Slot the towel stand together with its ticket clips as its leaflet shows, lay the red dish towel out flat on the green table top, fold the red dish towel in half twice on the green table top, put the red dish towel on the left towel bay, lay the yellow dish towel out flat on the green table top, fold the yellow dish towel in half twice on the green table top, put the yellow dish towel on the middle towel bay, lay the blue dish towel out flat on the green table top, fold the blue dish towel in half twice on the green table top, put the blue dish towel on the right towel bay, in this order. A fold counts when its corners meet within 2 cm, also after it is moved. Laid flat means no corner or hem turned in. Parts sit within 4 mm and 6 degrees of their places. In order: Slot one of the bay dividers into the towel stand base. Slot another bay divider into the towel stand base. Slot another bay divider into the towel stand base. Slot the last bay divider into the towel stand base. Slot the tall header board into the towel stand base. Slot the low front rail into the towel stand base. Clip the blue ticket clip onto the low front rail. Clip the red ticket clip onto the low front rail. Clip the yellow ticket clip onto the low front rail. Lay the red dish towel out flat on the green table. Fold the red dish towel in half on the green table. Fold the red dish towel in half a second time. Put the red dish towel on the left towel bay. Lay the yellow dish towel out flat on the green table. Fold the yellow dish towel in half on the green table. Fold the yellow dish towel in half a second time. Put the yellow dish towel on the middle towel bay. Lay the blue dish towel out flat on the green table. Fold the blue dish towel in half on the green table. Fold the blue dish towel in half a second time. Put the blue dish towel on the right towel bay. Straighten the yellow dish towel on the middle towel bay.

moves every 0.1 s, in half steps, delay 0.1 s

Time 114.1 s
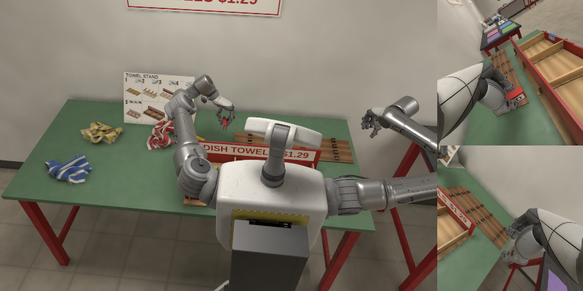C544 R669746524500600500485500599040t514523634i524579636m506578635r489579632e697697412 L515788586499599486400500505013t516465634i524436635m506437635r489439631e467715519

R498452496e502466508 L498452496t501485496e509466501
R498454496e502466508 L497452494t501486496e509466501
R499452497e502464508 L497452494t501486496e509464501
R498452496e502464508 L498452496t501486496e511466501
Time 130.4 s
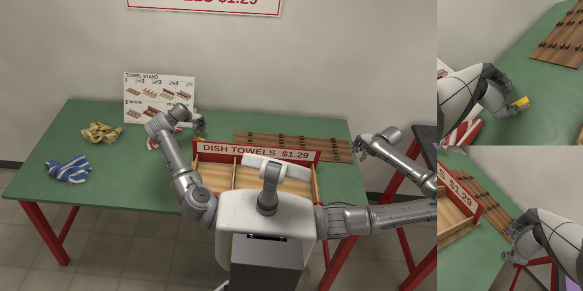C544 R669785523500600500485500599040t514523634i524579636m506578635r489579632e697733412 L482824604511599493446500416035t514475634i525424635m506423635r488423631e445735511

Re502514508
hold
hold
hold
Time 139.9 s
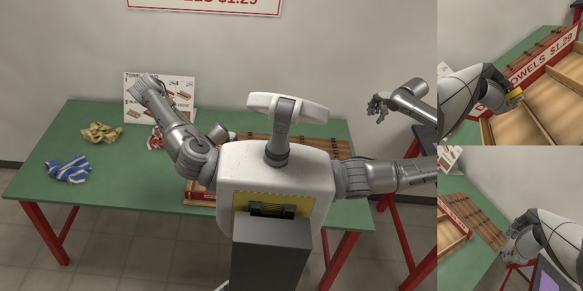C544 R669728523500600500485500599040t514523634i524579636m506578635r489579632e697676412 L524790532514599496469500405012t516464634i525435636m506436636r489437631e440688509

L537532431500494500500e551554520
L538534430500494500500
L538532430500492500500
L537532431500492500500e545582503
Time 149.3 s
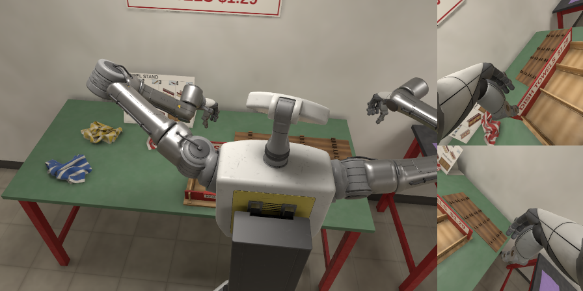C544 R669728524499600500485500599040t514523634i524579636m506578635r489579632e696676413 L496750540500600500448500415039t514477634i525422636m507421636r489421632e414657480

B498529500
B497536500
B497542500
B496548500
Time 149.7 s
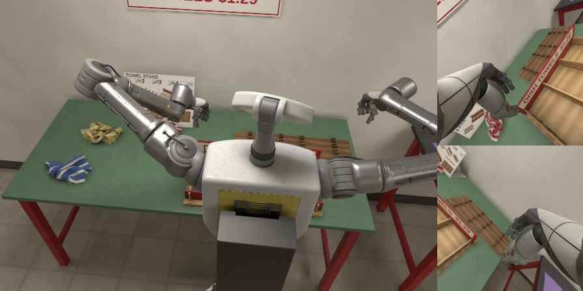C544 R656728524499600500485500599040t514523634i524579636m506578635r489579632e684676413 L484750540500600500448500415039t514477634i525422636m507421636r489421632e401657481

B496554500
B496558500
B496562500
B495566500
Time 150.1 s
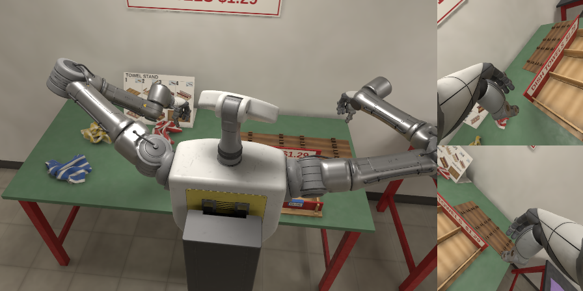C544 R634728525499600500485500599040t514523634i524579636m506578635r489579632e662676414 L462750541500600500448500415039t514477634i525422636m507421636r489421632e379657482

B495569500
B495571500
B495572500
B495572500
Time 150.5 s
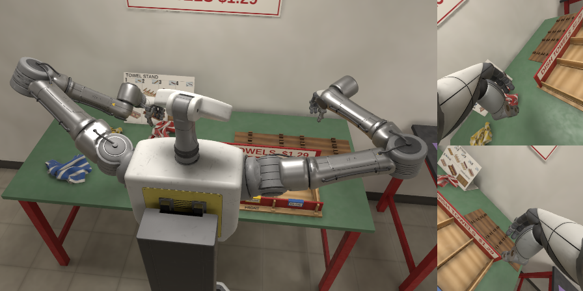C544 R608728526500600500485500599040t514523634i524579636m506578635r489579632e632676415 L436750542500600500448500415039t514477634i525422636m507421636r489421632e350657483

R499498497 B495572500
B494571500
B494569500
L499498497 B495567500
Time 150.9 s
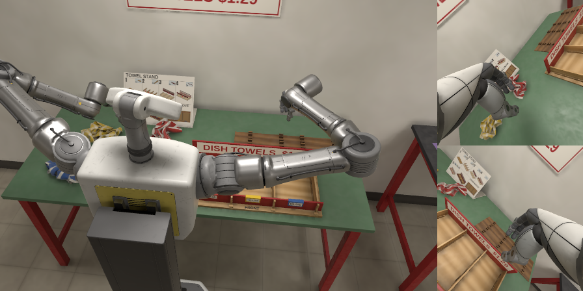C544 R573727527500600500485500599040t514523634i524579636m506578635r489579632e601676416 L401750544500600500448500415039t514477634i525422636m507421636r489421632e319657484

B496563500
B496559500
B496554500
B496549500
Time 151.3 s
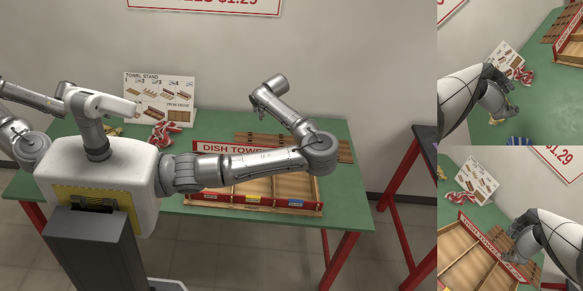C544 R545727528500600500485500599040t514523634i524579636m506578635r489579632e574676417 L373750545501600500448501415039t514477634i525422636m507421636r489421632e291657485

B497543500
B498537500
B498530500
B498523500
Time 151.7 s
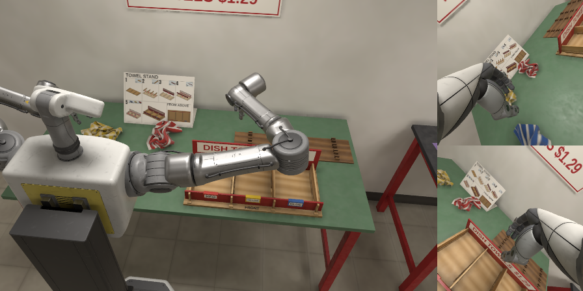C544 R526727529500600500485500599040t514523634i524579636m506578635r489579632e554676418 L354750546501600500448501415039t514477634i525422636m507421636r489421632e272657486

B499515500
B500507500
hold
hold
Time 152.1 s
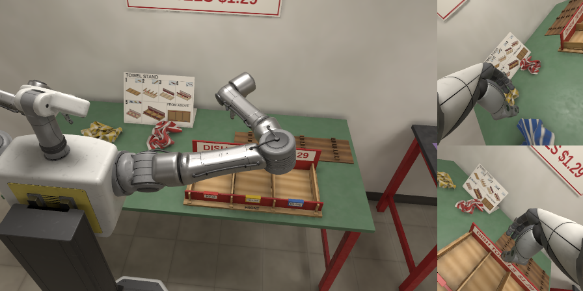C544 R518727530500600500485500599040t514523634i524579636m506578635r489579632e547676419 L346750546501600500448501415039t514477634i525422636m507421636r489421632e265657487

hold
hold
hold
hold
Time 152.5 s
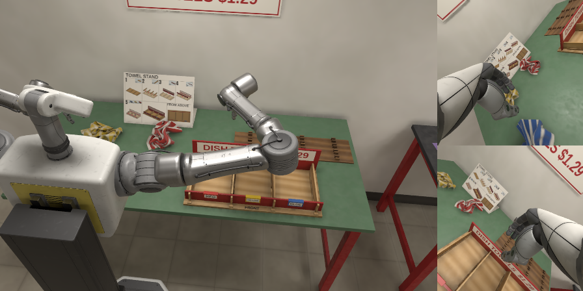C544 R520728529499600500485500599040t514523634i524579636m506578635r489579632e547676419 L348750546500600500448500415039t514477634i525422636m507421636r489421632e265657487

hold
hold
hold
R499502497 L499502497
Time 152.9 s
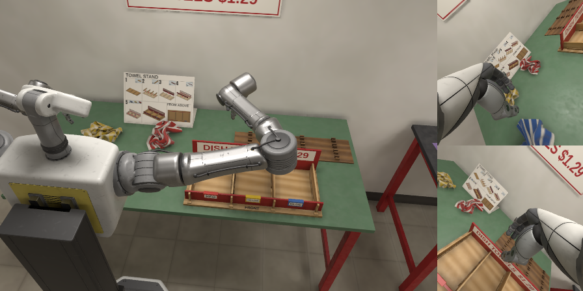C544 R519727530500600500485500599040t514523634i524579636m506578635r489579632e547676419 L347750546500600500448500415039t514477634i525422636m507421636r489421632e265657487

R498512496e501522505 L499512497e502514504
R498526496e501536505 L497526498e502528504
R498538496e501546505 L497540498e502540504
R498546499e501550505 L498548499e503548506
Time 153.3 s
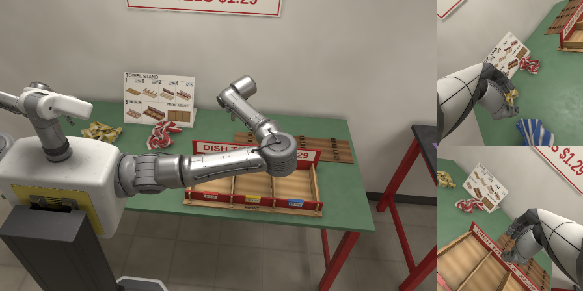C544 R519731529500600500485500599040t514523634i524579636m506578635r489579632e547679419 L347753546500600500448500415039t514477634i525422636m507421636r489421632e265660487

R499548497e501552505 L499548497e503548506
R499540497e501548505 L499542497e502542504
R498538496e501548505 L499538497e502542504
R498538496e501548505 L498538496e502542504
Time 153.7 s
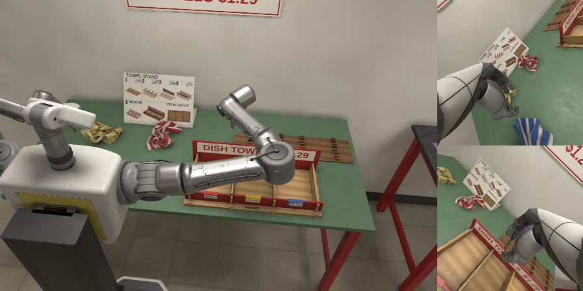C544 R519741529500600500485500599040t514523634i524579636m506578635r489579632e548689419 L347764546500600500448500415039t514477634i525422636m507421636r489421632e265670487

R499536497e501546505 L498536496e503538502
R498538499e501548505 L498538499e503540502
R498540499e501550505 L498542499e502544504
R498538496e501548505 L499540497e502542504
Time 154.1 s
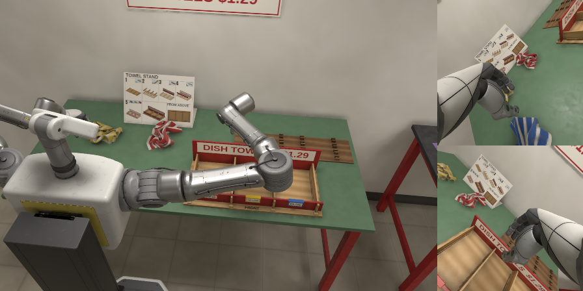C544 R519750529500600500485500599040t514523634i524579636m506578635r489579632e548697419 L347772546500600500448500415039t514477634i525422636m507421636r489421632e265679487

R498538496e501546505 L499538497e502540504
R499536497e501546505 L499536497e502538504
R499534497e501544505 L498536499e503538502
R499528497e500544504 L498528499e503532499
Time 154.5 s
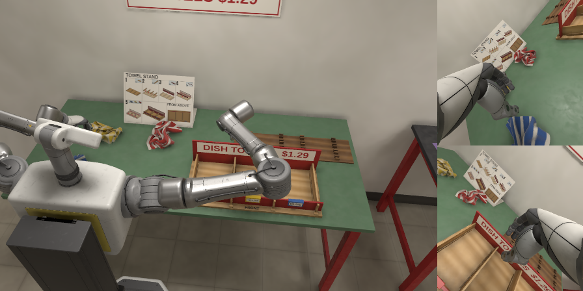C544 R519758529500600500485500599040t514523634i524579636m506578635r489579632e548706419 L347781546500600500448500415039t514477634i525422636m507421636r489421632e265687487

R498516496e500534504 L498516499e504520498
hold
L498498496
hold
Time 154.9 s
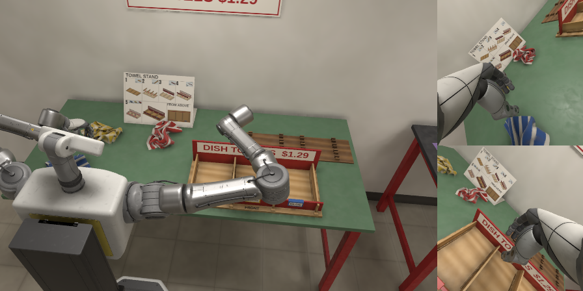C544 R519763529500600500485500599040t514523634i524579636m506578635r489579632e547712418 L347785546500600500448500415039t514477634i525422636m507421636r489421632e265692486

hold
hold
Lt500501500i500498500
Lt499508502i500490502m500495501r499505497
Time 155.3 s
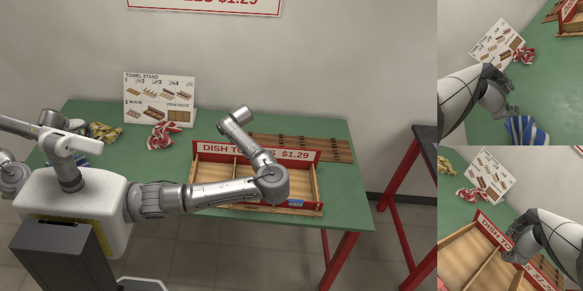C544 R519762529500600500485500599040t514523634i524579636m506578635r489579632e547711419 L347785546500600500448500415039t514477634i525422636m507421636r489421632e265692486

Lt497520502i500478502m500483502r499524484
Lt496525500i500475500m500473500r500535461
Lt496524498i500477498m500473499r501529452
Lt498516497m500481498r501513461
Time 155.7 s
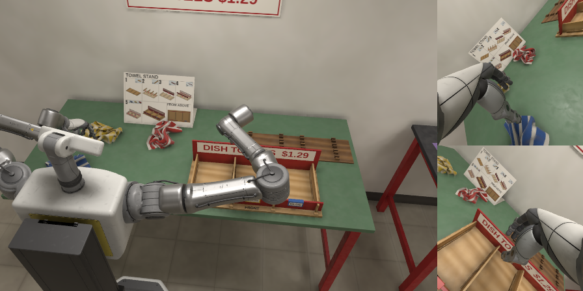C544 R519762529500600500485500599040t514523634i524579636m506578635r489579632e547711418 L347785546500600500448500415083t510498636i525398637m507401637r488452604e265692486

Li500493498m500491499r501501481
Lr501500492
Lr500499495
L504502500t501495501i500501500m500503500r500499496
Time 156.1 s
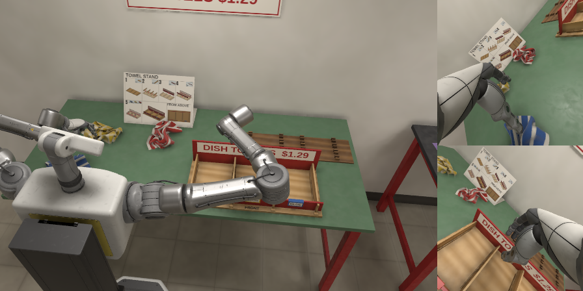C544 R519762529500600500485500599040t514523634i524579636m506578635r489579632e547711418 L347785546500600500448500415104t509510633i525390636m507387636r490458575e265692486

L510506506500504500500t501491501i500504500m500507500
L522512515500508500500t502489501i501507500m500510500
L537518524500510500500t502490500i501505499m500511500
L548524532500514500500t502491500m500511500
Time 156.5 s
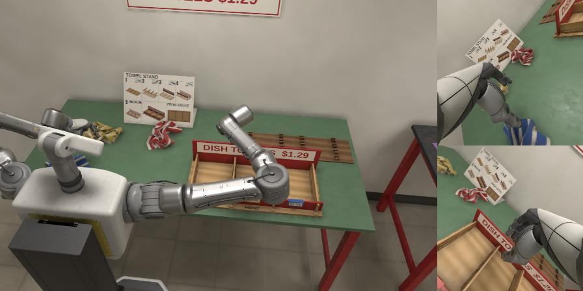C544 R519762529500600500485500599040t514523634i524579636m506578635r489579632e547711419 L350787548500600500445500416090t510501634i525397637m507394636r489457572e267692490

L555528536501516498500t502491500i500504499m500511500
L559530538501518498500t502490500i500506499m500511500
L559532538503518499500t502490500i500509500m500511500
L559530538502518501500t502491500i500510500m500511500
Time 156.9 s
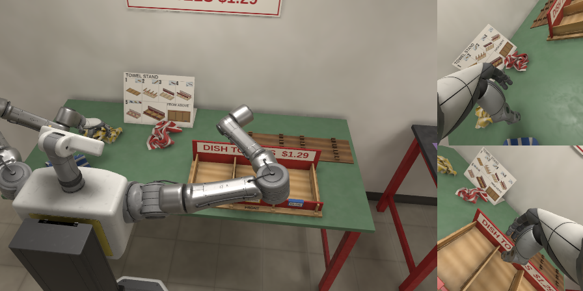C544 R519763529500600500485500599040t514523634i524579636m506578635r489579632e547711419 L361793556500600499436500423068t512490634i526403636m507408636r489457572e278696501

L558530540500516500500t502491500i500511500m500511500
L560530541501516498500t501491500i500511500m500511500e572518548
L558532540503518499500t501491500i500511500m500511500
L559532538503518499500t501491500i500511500m500506500
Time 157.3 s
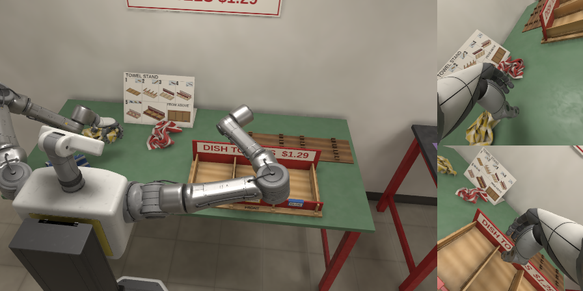C544 R519762529500600500485500599040t514523634i524579636m506578635r489579632e547711418 L376801566500600499426500433041t514477634i526418636m507423636r489457572e292699512

L559532538501518498500t500497500i500506500m500504500
L558530540501516498500t501497500i500506500
L560528541503516499500i500502499m500503499
L556530539502516501500t500493499i499505499m500504499r500500498
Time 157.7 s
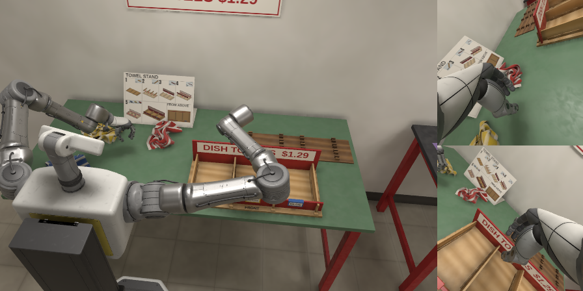C544 R519763529500600500485500599040t514523634i524579636m506578635r489579632e547711418 L388807575500600499418500442029t515472634i526426636m507428636r489457572e309703521

L554532538500516500500t500498500i500502500m500500499r500500499
L549530535501516498500t500497499i500502500m500501500
L543530529503514499500t500502500i501500500m500498500r500500501
R497496498 L531532522503510499500
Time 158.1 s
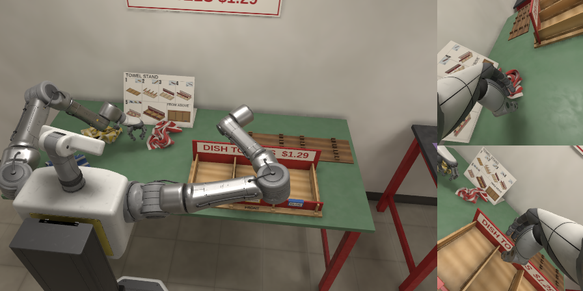C544 R520763529500600500485500599040t514523634i524579636m506578635r489579632e547711418 L401815584500600499411500454021t516468634i525430635m507430635r489457571e331706525

L524534518503506499500i500499500
L519534515501506498500
L518534513500506500500
L518532513502506501500e534556501
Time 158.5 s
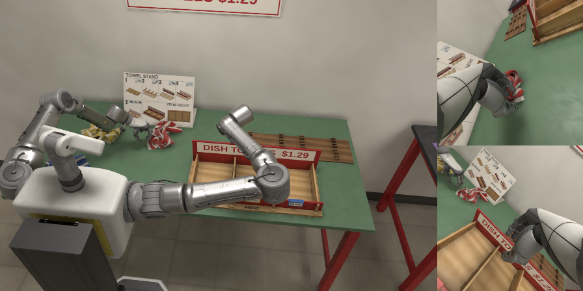C544 R519762529500600500485500599040t514523634i524579636m506578635r489579632e547711418 L407823589500600499409500460024t515469634i526429635m507429635r489457571e342715526

L517532510503504499500e518560501
L511524509501504498500e514554499
L506516506e513542498
L502508501
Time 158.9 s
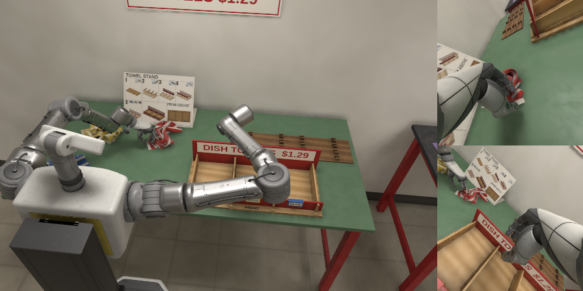C544 R519762530500600500485500599040t514523634i524579636m506578635r489579632e547711418 L410829592500600500407500463024t515469634i526429635m507429635r489457571e347725526

hold
hold
hold
hold
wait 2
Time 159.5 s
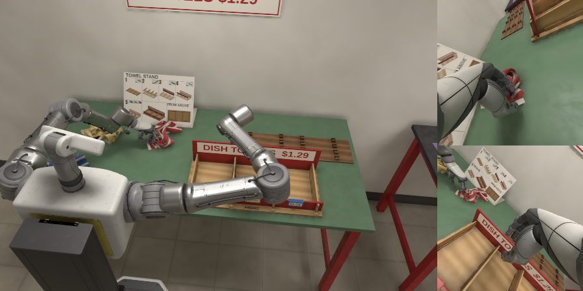C544 R519762529500600500485500599040t514523634i524579636m506578635r489579632e547711418 L411830592500600500407500463024t515469634i526429635m507429635r489457571e347727526

L497498498
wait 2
L495500497
L492504498
L489510499e496524500
L488516498e494528499
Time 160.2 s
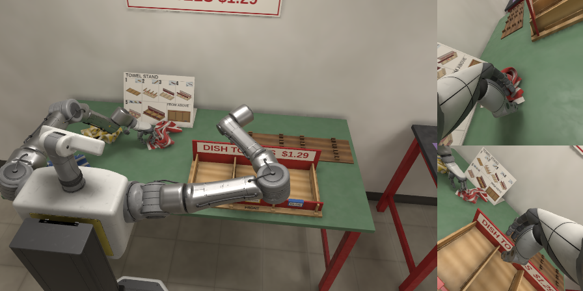C544 R519762529500600500485500599040t514523634i524579636m506578635r489579632e547711418 L410831592500600500407500463024t515469634i526429635m507429635r489457571e347728526

L489518499e498532499
L492518498e499532497
L495516497502502501500e501532498
L498516496e504532498
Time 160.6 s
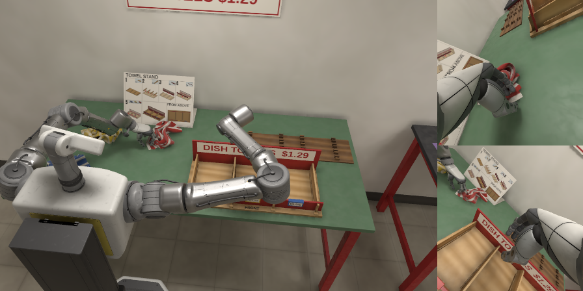C544 R519762529500600500485500599040t514523634i524579636m506578635r489579632e547711418 L408835592500600500407500463024t515469634i526429635m507429635r489457571e344733526

L498514496e504530498
L498512496e502528497
L497510498
L497506498m500500501
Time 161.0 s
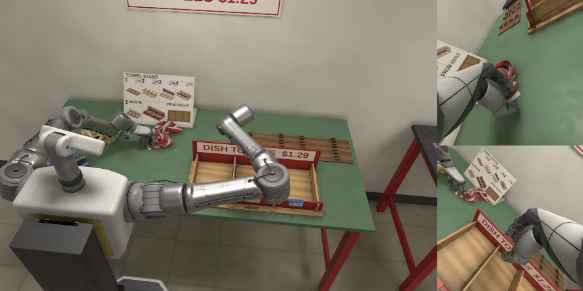C544 R519762529500600500485500599040t514523634i524579636m506578635r489579632e547711418 L408838592500600500407500464024t515469634i526429635m507429635r489457571e344737526

hold
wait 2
Li500500501
L498502496m501499501
hold
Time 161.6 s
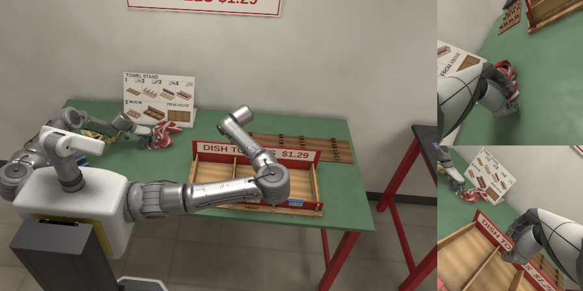C544 R519762529500600500485500599040t514523634i524579636m506578635r489579632e547711418 L408839592500600501407500464023t515470634i526430635m507430635r489457571e343738526

Lm501498501
Li500499500m500498501
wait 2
Lt500498500i500505500m500503500
Lt501496501m500505500
Li500506500m500505500
Lt501496500i500506499m500505500
L495500497t501495500i500506500m500505500
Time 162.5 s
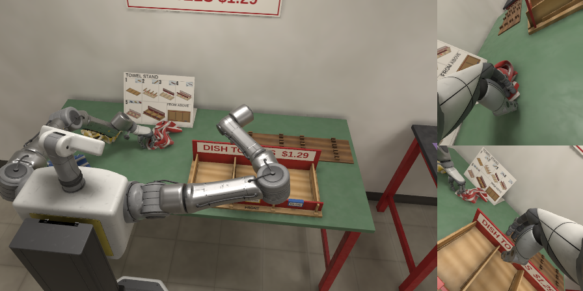C544 R519762529500600500485500599040t514523634i524579636m506578635r489579632e547711418 L409839592500600501407500464016t516467635i526434636m507434635r489457571e344738526

Lt501495500i500506500m500505500
Lt501495500i500505500m500505500
L498502496t501495500i500506500m500505500
Lt501494500i500506500m500505500
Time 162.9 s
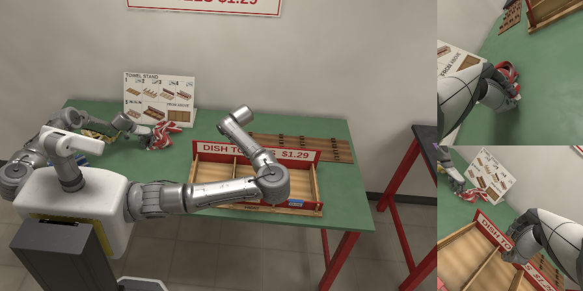C544 R519762529500600500485500599040t514523634i524579636m506578635r489579632e547711418 L408839592500600501407500464006t516462635i526440636m507439635r489457571e344738526

Lt501494500i500507499m500505500
L496502495t501493499m500506499
Lt501492499m500506500
Lt501491498i499503499m499503499
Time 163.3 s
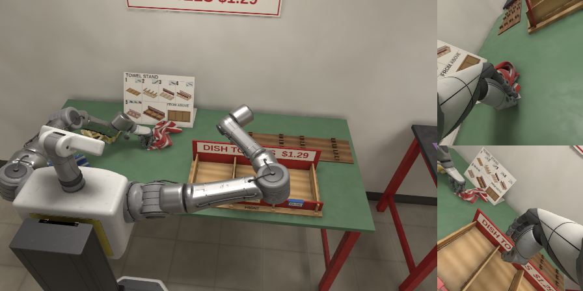C544 R519762529500600500485500599040t514523634i524579636m506578635r489579632e547711418 L408839592500600501407500464000t517459636i526448635m507445636r489457571e344738526

Lt502483495i497507498m499506497r500500497
Lt503476491i496510496m498510494
Lt503475490r500500497
Lt503477491i496511496r500500497
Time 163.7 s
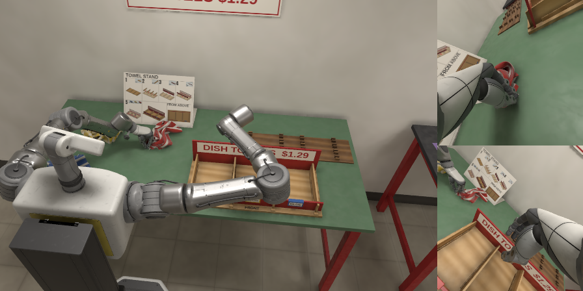C544 R519762529500600500485500599040t514523634i524579636m506578635r489579632e547711418 L408839592500600501407500464000t517456635i526448635m507446636r489456570e344738526

L498500496t502478491r500500497
Lt502478491r500500497
Lt502478491r500500497
Lt502478491r500499497
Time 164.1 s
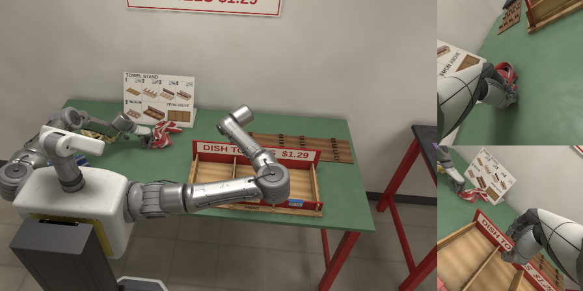C544 R519762529500600500485500599040t514523634i524579636m506578635r489579632e547711418 L408839592500600501407500464000t518454635i526447635m505448635r489456566e344738526

Lt502478491r500499497
Lt502478491r500499497
Lt502478491r500499498
L498496496t502478491
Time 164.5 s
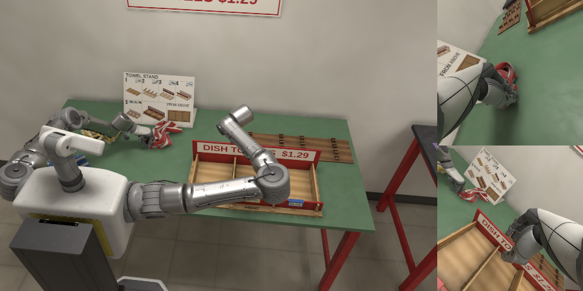C544 R519762529500600500485500599040t514523634i524579636m506578635r489579632e547711418 L408839592500600500407500464000t518454635i526447635m505448635r489456562e344738526

L496488495t502478491r499498499
L496480495t502478491e493494500
L496474495498498499500t502479491e491488499
L494470494t502479491e494486503
